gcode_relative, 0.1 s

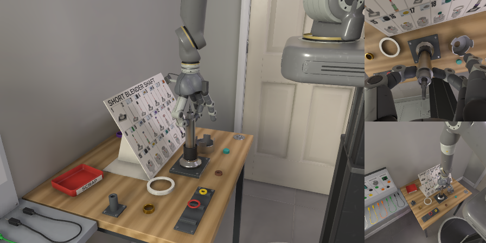R 438 28 951, 0 0 -100, -30 -96 0, 28, tips 0 -28 158, 30 95 176, 0 23 160, -30 97 176. Base. Camera 140 885 1326, 33 -86 -38, -94 -35 -1

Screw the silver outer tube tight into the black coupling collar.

G91 G1 X0.0 Y0.0 Z0.0 A0.0 B0.0 C-10.8 S13.2
M100 (ring) 0.0 -1.4 1.0
